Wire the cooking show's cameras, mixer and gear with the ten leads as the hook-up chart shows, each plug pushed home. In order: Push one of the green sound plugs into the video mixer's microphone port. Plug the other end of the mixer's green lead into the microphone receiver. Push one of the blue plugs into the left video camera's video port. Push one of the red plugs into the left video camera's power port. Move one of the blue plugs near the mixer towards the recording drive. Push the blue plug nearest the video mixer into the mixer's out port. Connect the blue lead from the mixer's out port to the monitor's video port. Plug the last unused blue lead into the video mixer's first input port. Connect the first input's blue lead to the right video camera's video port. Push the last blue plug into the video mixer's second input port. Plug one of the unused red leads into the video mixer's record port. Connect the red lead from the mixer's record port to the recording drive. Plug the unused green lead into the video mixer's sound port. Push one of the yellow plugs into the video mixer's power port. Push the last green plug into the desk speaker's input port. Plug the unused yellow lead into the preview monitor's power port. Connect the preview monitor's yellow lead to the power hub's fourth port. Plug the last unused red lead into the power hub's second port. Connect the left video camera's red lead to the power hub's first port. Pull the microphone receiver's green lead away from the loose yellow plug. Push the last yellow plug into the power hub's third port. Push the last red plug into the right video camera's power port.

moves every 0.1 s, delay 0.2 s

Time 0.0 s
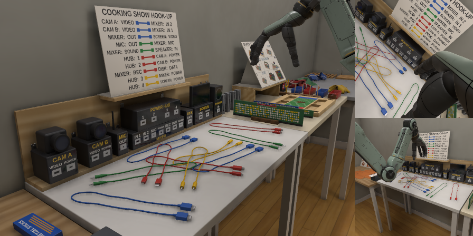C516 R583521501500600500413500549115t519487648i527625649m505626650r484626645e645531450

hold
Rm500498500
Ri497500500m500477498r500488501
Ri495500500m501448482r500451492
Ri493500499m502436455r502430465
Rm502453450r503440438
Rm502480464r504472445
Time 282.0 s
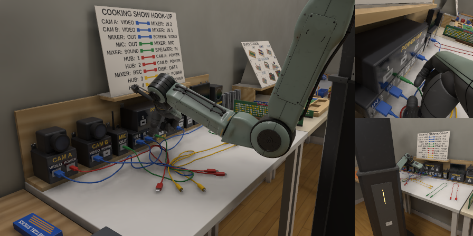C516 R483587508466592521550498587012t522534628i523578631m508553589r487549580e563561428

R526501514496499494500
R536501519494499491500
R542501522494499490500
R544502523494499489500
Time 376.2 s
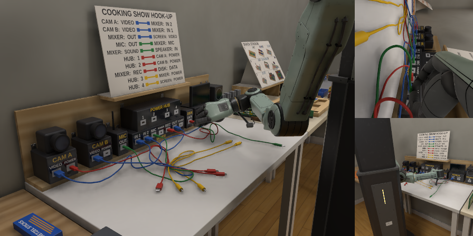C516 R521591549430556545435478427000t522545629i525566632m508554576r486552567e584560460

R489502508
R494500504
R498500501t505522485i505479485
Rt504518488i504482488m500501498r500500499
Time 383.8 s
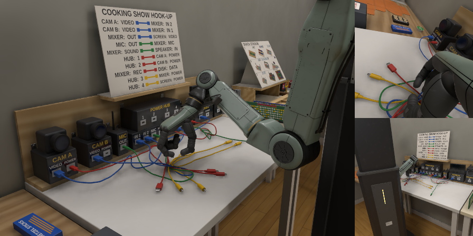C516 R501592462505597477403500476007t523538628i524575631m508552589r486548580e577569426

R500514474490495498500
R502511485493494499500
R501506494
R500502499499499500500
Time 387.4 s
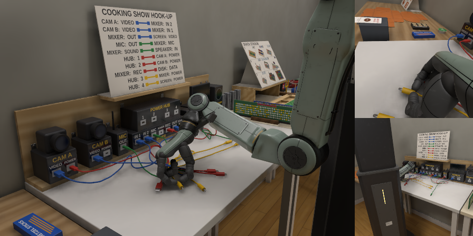C516 R502603441517589458406501466000t522543629i524567632m508553581r486550572e580570421

Rt501511495i502489494m500500498r500501498
hold
Rt501512494i502488493m500500498r500501498
R500500500500501500500
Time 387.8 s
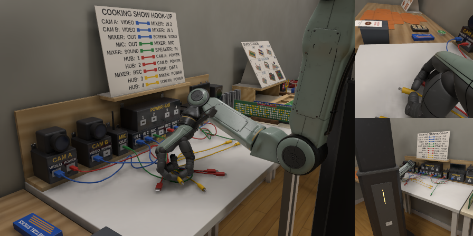C516 R502600441516589458406501466000t523543629i525567632m508553579r486551570e580570422

R498497501500505500500
R497494503500510500500i503487493m500501498r500500499
R496492505500517501500
R494490507500522501500
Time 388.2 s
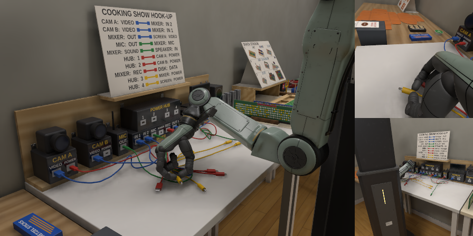C516 R501599442514589457404501471000t523543629i525567632m508554577r486552569e580570421

R494491510500523500500t501513493i499487491
R494493513500524500500t502516491i500484489
R493493514500524501500
R493493513501524501500t503517491m500499501
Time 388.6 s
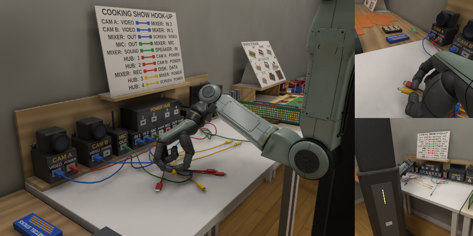C516 R498595445499589454400501504000t522543629i525567632m508554576r486551568e585570416

R494494513501524501500t503518490i504483488r500500501
R495494514501524501500i504482488m500499502
R498495517500524500500t503519490
R501495520500524500500t503519489i504481487r500499501
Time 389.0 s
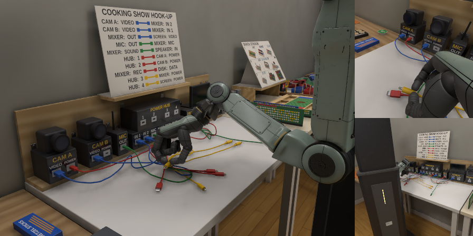C516 R494592452482589458408500540000t522543629i524567632m508554576r486551568e591570410

R503495522501524500500t503520489
R504496523501524500500
R504496524501524500500t504521488i504480486
R504495524501524500500
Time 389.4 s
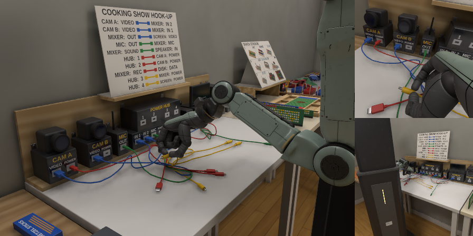C516 R494589462468589468429500571000t522543629i525566632m508553578r486551569e596569406

R504496525501524500500t504522487i505479485
R505498526500524500500
R505499527500524500500t504523486i505478484m500500499r500501499
R506500530501524499500
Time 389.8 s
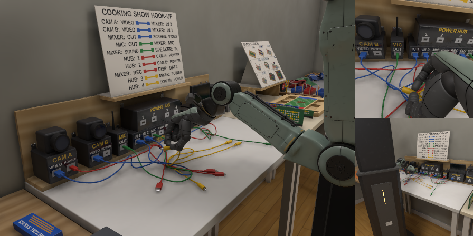C516 R496587473458589482460500592000t522543629i524566632m508553578r486551569e598569406

R506500531501524499500
R505500531500524499500t504524485i505477483m500501499r500500499
R505501531500524499500
R505502532501524499500
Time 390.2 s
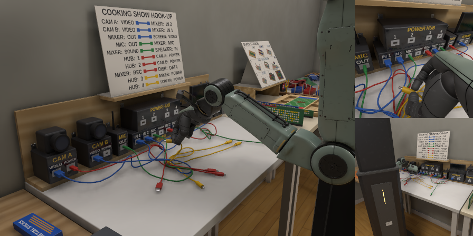C516 R499587487454589498496500600000t522543629i525567632m508553577r486551568e595569409

R503504535501524499500
R501506538500524499500
R500508540500524499500
R499509540500523499500
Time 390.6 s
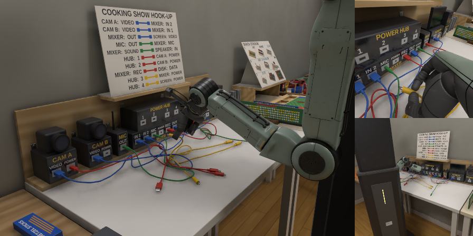C516 R500588503456589515533500595000t522543629i525566632m508554576r486551568e586570416

R496509536500520499500
R493509531500515499500
R489510522500508499500
R487509514
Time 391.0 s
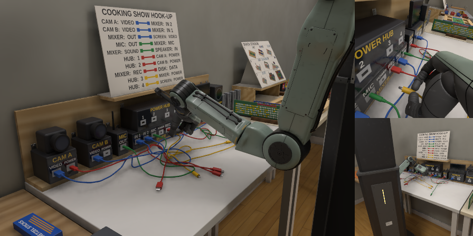C516 R499592520464589528561500579000t522543629i525566632m508554576r486551568e572568427

R489505508
R494501505
R497499502t504523486r500501499
Rt503519489i504481487m500500498
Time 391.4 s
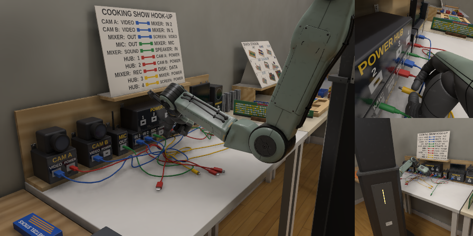C516 R495596527466589529565500576000t522543629i525566632m508554576r486551568e564566433

R500500500t503515492i503485490m500501497r500501498
Rt502512494i502488492m500500498
Rm500500501
Rr500500501
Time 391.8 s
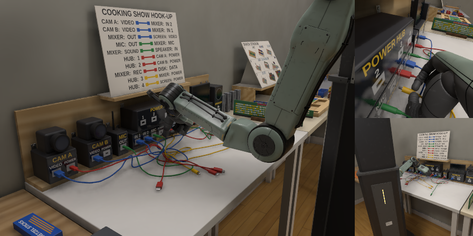C516 R494595527466589529565500576000t522543629i524566632m508555574r486552566e563566433

hold
R499500502500499498500
R497499503500498496500
R496499504499498495500
R496500504499498496500
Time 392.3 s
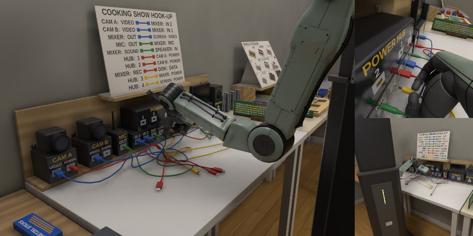C516 R494596527467590529564499577000t522543629i524566632m508555575r486552567e563566433

R497499502
R499499500500499499500
hold
hold
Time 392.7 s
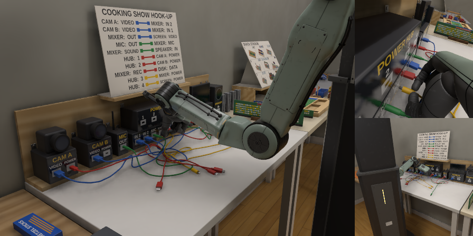C516 R493595529471592527562496578000t522543629i524566632m508555575r486553567e560565435

hold
hold
hold
hold
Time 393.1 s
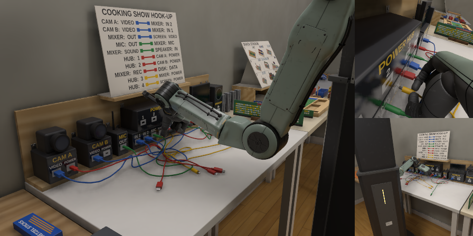C516 R493595528471592527561496579000t522543629i524566632m508555575r486553567e560565435

hold
hold
hold
R500501501499500500500
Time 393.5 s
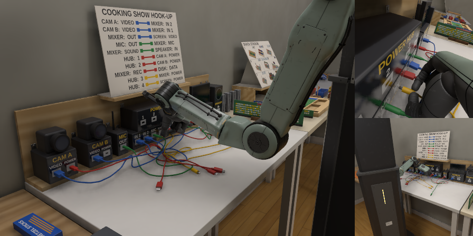C516 R493595528471592527561496579000t522542629i525566632m508555575r486553567e560565435

R499501502
R497500503
R496500503
R497499503
R497499502500500500500t502515492i503485491r500499501
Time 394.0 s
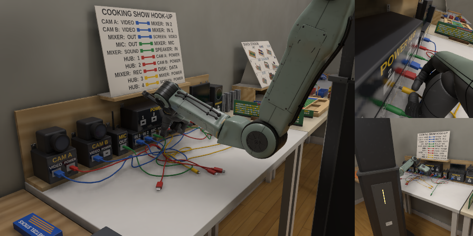C516 R492596529471592526561497579000t522542629i525566631m508555575r486553567e559565436

Rt502518490i503483489
Rt503520489i504481488
Rt503522487i503479486
Rt504524485i504477484
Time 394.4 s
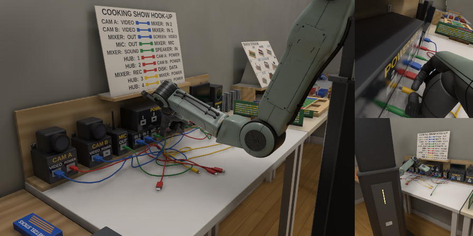C516 R492595529471592526562497579000t522543629i526566632m508555575r486552568e559564437

Rt504525484i505476483
R497500502
R496500503
R494500504
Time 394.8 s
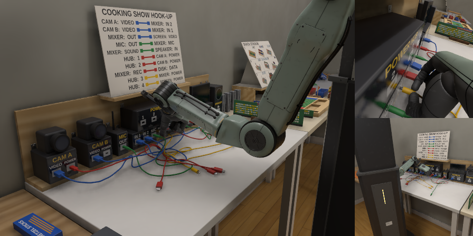C516 R491595530471592526562497579000t521543630i525566632m508555575r486552568e559564437

R492500505
R491500506
R491500506
hold
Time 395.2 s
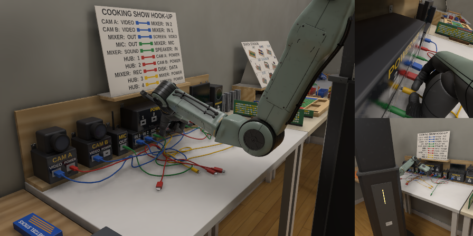C516 R491595530472592526562497578000t521543629i524566632m508555575r486552568e557564438

R493500505
hold
hold
Rt505519489i504481487
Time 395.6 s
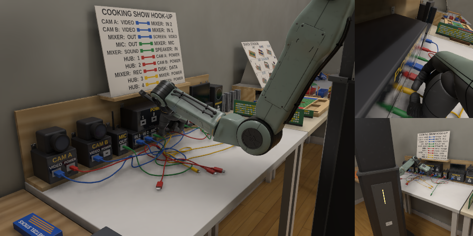C516 R490595531472592526562497578000t519543629i524567632m508555575r486552568e557563438

R497500502t501507497i501493496
R498500501t500499500i500501500
R499501501
R500500501t500499500i500501500
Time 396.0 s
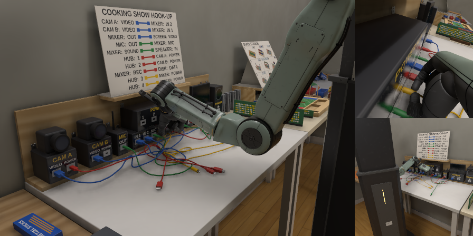C516 R490595531472592526562497579000t519543629i524567632m508555575r486552568e557563438

R501499500t501498500i500502500
R502495499t500496500i499504500
R505490497t501494499i499507499m500499504r500499503
R511486492499500499500t502496500m500499507r500498507
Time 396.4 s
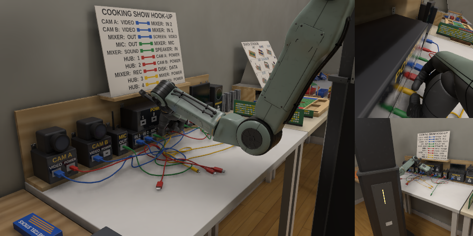C516 R490595531471592526562497579001t519541629i524568632m508555575r486552568e557563438

R518485488t502499500i500503499m499500508r500497508
R529485486496499496500t502502500i500500499m499500507r500498507
R539487487493497493500m500499506r500499505
R545489489490496490500t501502500m500500503
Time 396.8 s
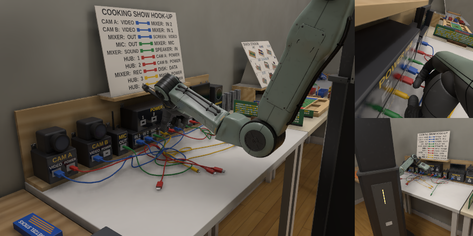C516 R494589528472593525561497579008t521537629i524574631m508554582r486549574e560565436

R547491491489495488500m500500503r500500502
R549494495489494486500m500500502
R549496500488494484500
R549496503488494482500m500500502
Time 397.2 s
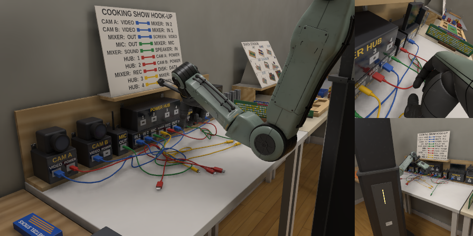C516 R514584522484598512556500583006t522539629i524574631m508553587r486548579e566566434

R550497505489493481500m500500501
R550498505490493481500
R550499504491493481500
R549502504492493480500
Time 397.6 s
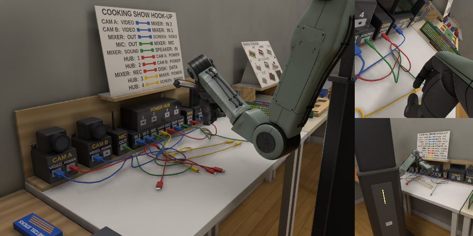C516 R537583522508599494548501588005t522539629i524574631m508553589r486548579e568566437

R549507504492493480500
R548511504493492481500
R547515504494491481500
R546516504495491482500
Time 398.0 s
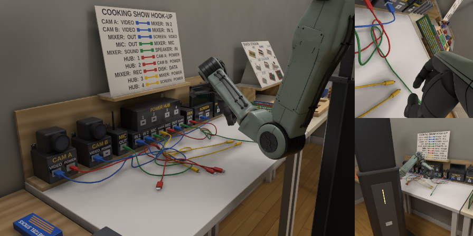C516 R560583523537591484538501592005t522539629i524574631m508553589r486548579e572567437

R543518503496492483500
R535521503498494487500
R527523503499496491500
R519520502500497495500
